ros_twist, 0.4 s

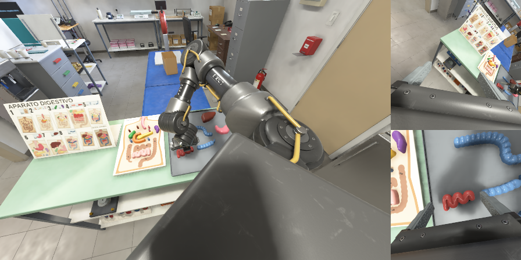R 398 -324 911, 32 -21 -92, -55 -84 0, 110. L 375 432 1214, 72 -30 -63, -13 -95 29, 110. Base. Head -50 49. Camera 100 -60 1486, 42 -51 -75, -77 -64 0

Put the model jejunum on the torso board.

right_twist: {linear: {x: -0.006, y: -0.003, z: -0.012}, angular: {x: 0.02, y: 0.03, z: -0.05}}
right_gripper: {position: 0.110}
left_twist: {linear: {x: 0.000, y: 0.000, z: 0.000}, angular: {x: 0.00, y: 0.00, z: 0.00}}
left_gripper: {position: 0.110}
cmd_vel: {linear: {x: 0.000, y: 0.000}, angular: {z: 0.000}}
head: {pan: 0.00, tilt: 0.00}
